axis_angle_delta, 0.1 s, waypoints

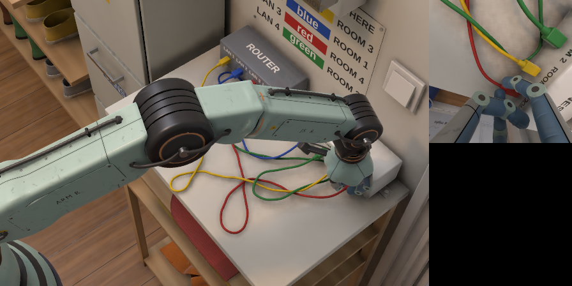R 680 -59 41, 13 3 -99, 97 22 13, 19, tips 0 28 100, 11 5 147, -12 5 145. Base. Camera 156 -559 1149, 24 53 -82, 91 -42 0

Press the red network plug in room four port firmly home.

position: 0.1 -0.1 0.0; rotation: -0.67 -0.74 -0.07 0.3; gripper: 4.3; thumb: 0.0 0.0 0.1; index: 1.4 1.9 0.4; middle: -1.4 1.4 0.4
base: 0.0 -0.1 0.0
